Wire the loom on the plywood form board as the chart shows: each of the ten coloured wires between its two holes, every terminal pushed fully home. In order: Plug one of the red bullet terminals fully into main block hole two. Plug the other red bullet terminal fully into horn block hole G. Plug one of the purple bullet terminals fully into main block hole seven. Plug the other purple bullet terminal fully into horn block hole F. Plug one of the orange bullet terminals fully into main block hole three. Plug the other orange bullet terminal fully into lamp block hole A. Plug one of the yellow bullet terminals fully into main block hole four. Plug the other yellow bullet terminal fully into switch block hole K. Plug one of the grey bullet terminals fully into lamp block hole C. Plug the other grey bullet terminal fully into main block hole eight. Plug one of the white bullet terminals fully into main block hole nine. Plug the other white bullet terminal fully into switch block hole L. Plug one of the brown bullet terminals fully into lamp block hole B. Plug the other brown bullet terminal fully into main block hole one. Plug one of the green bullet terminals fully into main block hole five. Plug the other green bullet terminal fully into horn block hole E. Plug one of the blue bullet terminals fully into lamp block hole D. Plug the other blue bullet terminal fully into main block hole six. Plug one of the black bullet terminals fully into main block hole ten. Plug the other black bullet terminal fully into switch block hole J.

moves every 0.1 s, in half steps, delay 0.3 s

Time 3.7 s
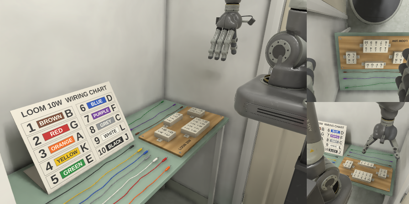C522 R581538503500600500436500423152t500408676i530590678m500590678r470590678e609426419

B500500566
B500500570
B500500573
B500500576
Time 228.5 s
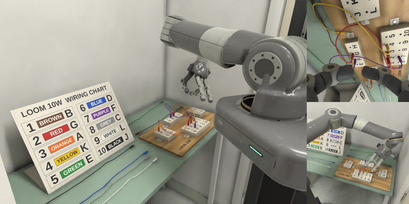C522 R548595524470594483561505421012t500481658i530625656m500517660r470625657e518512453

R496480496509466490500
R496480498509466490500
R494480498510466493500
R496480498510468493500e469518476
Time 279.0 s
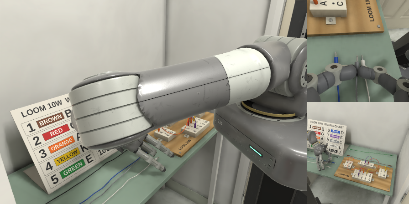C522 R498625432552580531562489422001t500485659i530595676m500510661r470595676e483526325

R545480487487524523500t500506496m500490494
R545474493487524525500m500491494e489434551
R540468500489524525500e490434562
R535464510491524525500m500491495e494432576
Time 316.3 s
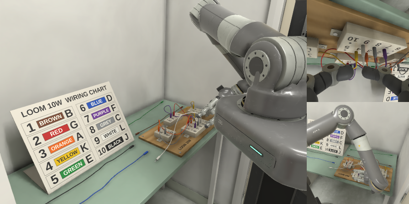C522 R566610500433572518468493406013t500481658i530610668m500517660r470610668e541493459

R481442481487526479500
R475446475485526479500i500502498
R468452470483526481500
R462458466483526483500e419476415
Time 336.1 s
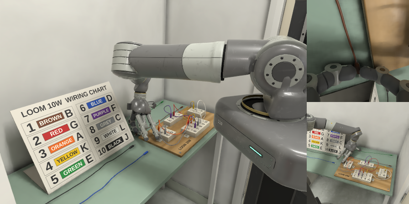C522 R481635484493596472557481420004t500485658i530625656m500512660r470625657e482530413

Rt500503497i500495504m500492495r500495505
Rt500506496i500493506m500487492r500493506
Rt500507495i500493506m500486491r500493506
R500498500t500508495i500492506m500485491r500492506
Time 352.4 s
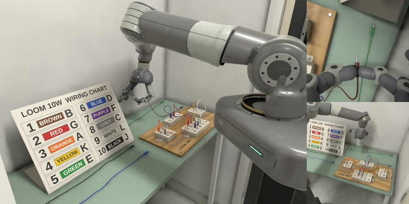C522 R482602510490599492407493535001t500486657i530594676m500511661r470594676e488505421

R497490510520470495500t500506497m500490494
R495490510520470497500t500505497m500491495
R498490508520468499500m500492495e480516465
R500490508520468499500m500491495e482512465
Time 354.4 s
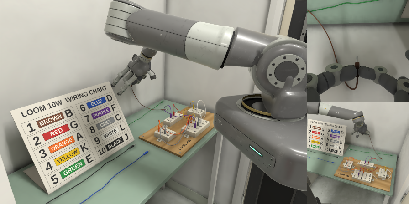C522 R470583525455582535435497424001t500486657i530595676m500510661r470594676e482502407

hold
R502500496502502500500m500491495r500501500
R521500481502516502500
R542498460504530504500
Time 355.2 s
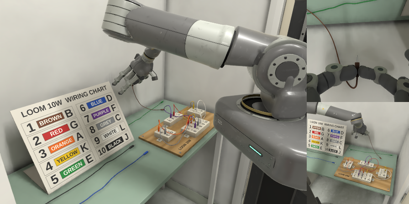C522 R476582520457580542426496433001t500486658i530594676m500510661r470594676e478500396

R567506422506536502500t500510494m500483489e487504405
R565514422508538502500t500511493m500482488e492512401
R560528423508538502500e494528401
R554544427506536502500e494542403
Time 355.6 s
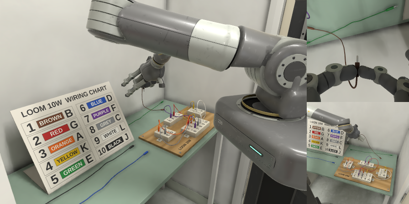C522 R492581504468576556411495456001t500486658i530595676m500510661r470594676e475500376

R544562438506536500500
R535578452508538500500
R524586465508538500500
R513586479508536498500
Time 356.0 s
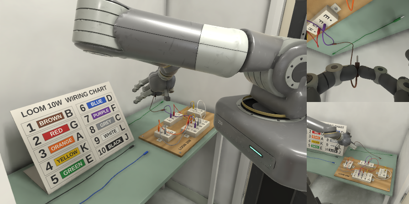C522 R505589488483572567402494482001t500486658i530595676m500510661r470594676e474508357

R505576490508536498500
R500560496506534498500
R498534498502522498500
hold
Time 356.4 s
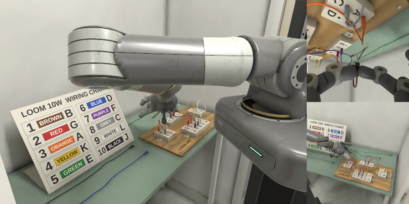C522 R511607482503567574401494509001t500486658i530595676m500510661r470594676e475519348

R498502500500500500500t500509494m500484490
R500500500t500506496i500499500m500489493r500499500
Rt500505497m500491495
hold
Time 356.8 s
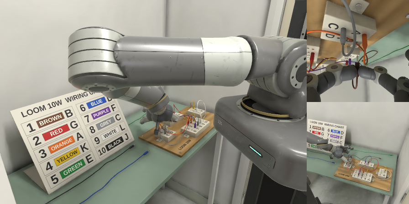C522 R511613481513565574403494522001t500486658i530595676m500510661r470594676e475517349

Rr500501500
Ri500501500
hold
hold
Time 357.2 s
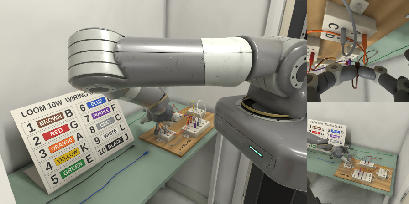C522 R511613481513565575403494522001t500486658i530593677m500510661r470593677e475517349

hold
hold
hold
hold
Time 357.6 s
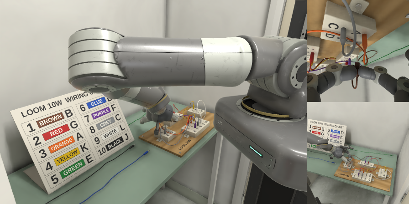C522 R511613481513565575403494522001t500486658i530595676m500510661r470594677e475517349

hold
hold
hold
hold
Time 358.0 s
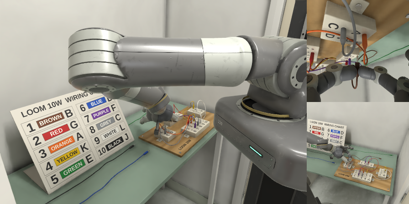C522 R511613481513565575403494522001t500486658i530595676m500510661r470594677e475517349

hold
hold
hold
hold
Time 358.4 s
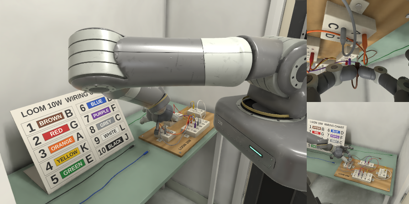C522 R511613481513565575403494522001t500486658i530595676m500510661r470594677e475517349

hold
hold
hold
hold
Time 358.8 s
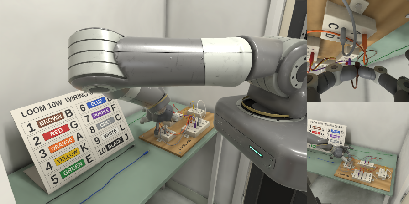C522 R511613481513565575403494522001t500486658i530595676m500510661r470594677e475517349

hold
hold
hold
hold
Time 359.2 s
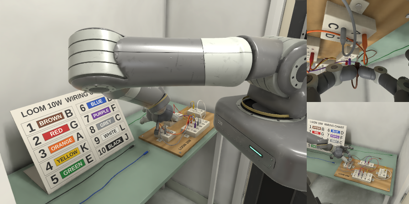C522 R511613481513565575403494522001t500486658i530595676m500510661r470594677e475517349

hold
hold
hold
hold
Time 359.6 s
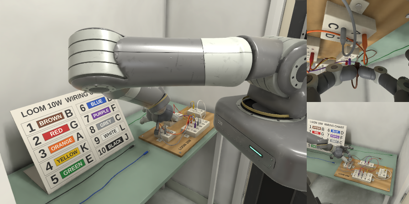C522 R511613481513565575403494522001t500486658i530595676m500510661r470594677e475517349

hold
hold
hold
hold
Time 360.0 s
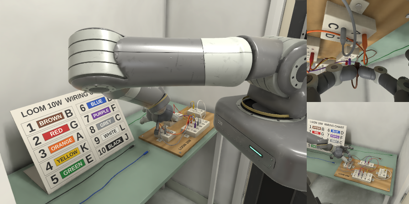C522 R511613481513565575403494522001t500486658i530595676m500510661r470594677e475517349

hold
hold
hold
hold
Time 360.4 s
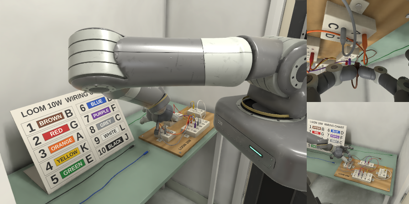C522 R511613481513565575403494522001t500486658i530595676m500510661r470594677e475517349

hold
hold
hold
hold
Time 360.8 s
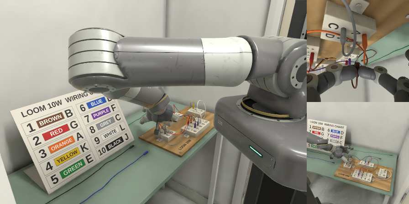C522 R511613481513565575403494522001t500486658i530595676m500510661r470594677e475517349

hold
hold
hold
hold
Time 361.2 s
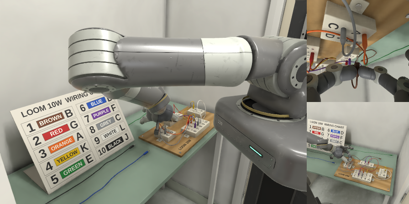C522 R511613481513565575403494522001t500486658i530595676m500510661r470594677e475517349

hold
hold
hold
hold
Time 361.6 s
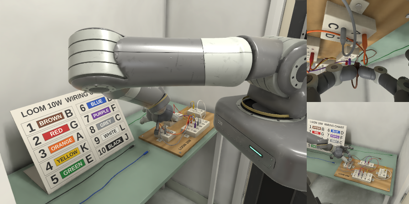C522 R511613481513565575403494522001t500486658i530595676m500510661r470594677e475517349

hold
hold
hold
hold
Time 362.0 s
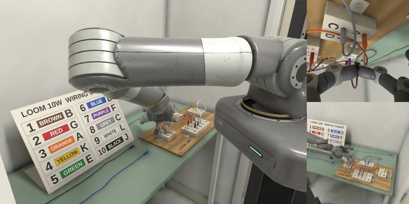C522 R511613481513565575403494522001t500486658i530595676m500510661r470594677e475517349

hold
hold
hold
hold
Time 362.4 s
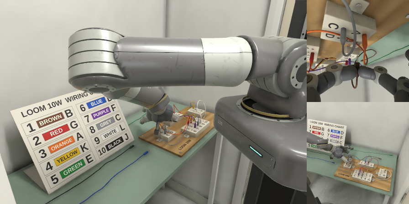C522 R511613481513565575403494522001t500486658i530595676m500510661r470594677e475517349

R498512498502500498500
R496524498506500496500
R494530496508500494500
R494528496506500494500t500506497m500490494
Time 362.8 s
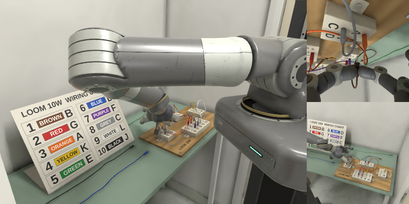C522 R511613481513565575403494522001t500486658i530595676m500510661r470594677e475519349

R496520498504500498500t500507496m500488493
R498514498t500508496m500486492
Rt500509495m500485491
R500502500t500510494m500483489
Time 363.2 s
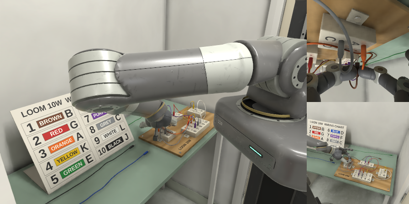C522 R510619481515561578403496522001t500486658i530595676m500510661r470594677e476528345

R504500502t500511493m500481488
R508500504
R512498505t500510494m500483490e502516498
R512498505t500507496i500499500m500488493r500499500
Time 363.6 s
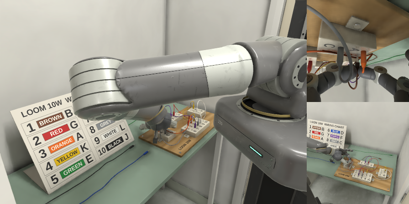C522 R510620481515561578403496522001t500486658i530595676m500510661r470594677e476529345

R508500502t500506496m500490494
hold
R496500498r500501500
R490498495t500506497i500501500
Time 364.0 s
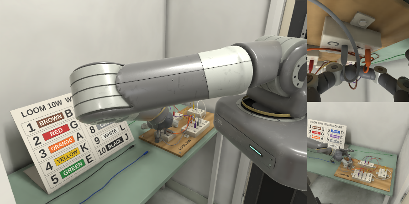C522 R512620482515561578402496522001t500486658i530594677m500510661r470594677e476531345

R490500495
R496504498
R500504500
R500504500
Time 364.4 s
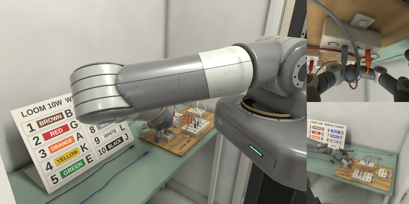C522 R511620482515561578403496522001t500486659i530594676m500510661r470594677e476530344

R500504500
R500506500m500489494
Rm500490494
Rt500507496m500488493
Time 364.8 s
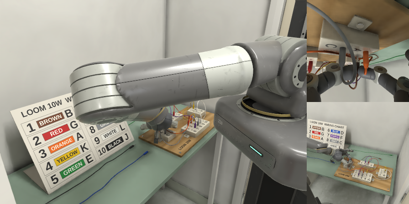C522 R511620481515561578403496522001t500486659i530595677m500510661r470594677e476531344

Rt500508495m500487492
Rt500509495m500485491
Rt500512492i500502499m500480487r500502499
Rt500519487i500504498m500470477r500504498
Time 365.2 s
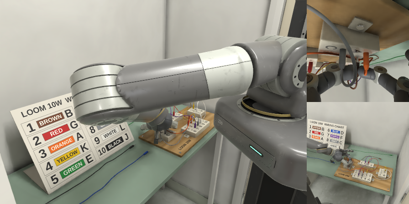C522 R511621482515561578403496522001t500486659i530595677m500510661r470594677e476531344

R498506500t500524482i500503498m500464469r500503498
R498508498i500501500m500463468r500501500
R498508498t500525481i500498501r500498501
R498508500
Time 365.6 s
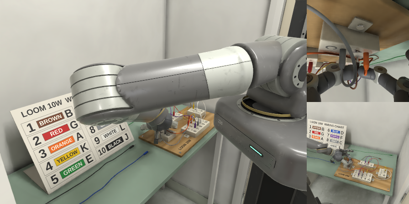C522 R511621481515561578403496522001t500486659i530597676m500510661r470597676e476531344

R498510500
R498512500
hold
R498510500
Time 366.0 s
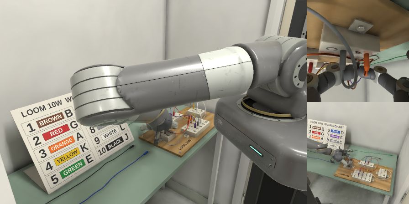C522 R511621481515561578403496522001t500486659i530596676m500510661r470596676e476532344

R498512502
R498514500
R498516500
R498518502
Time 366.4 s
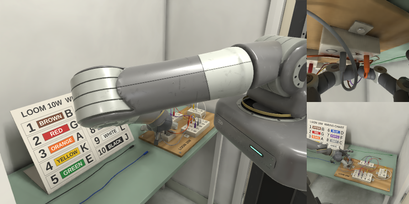C522 R511622481515560578403496522001t500486659i530595676m500510661r470595676e476533344

R498518502
R498520502
hold
R498520500
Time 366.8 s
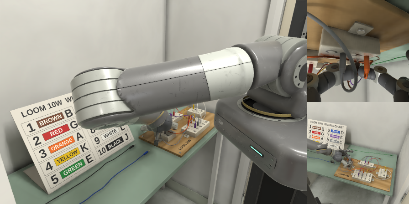C522 R511622481515560579403496522001t500486659i530595676m500510661r470595676e476533344

hold
R498520502
hold
hold
hold
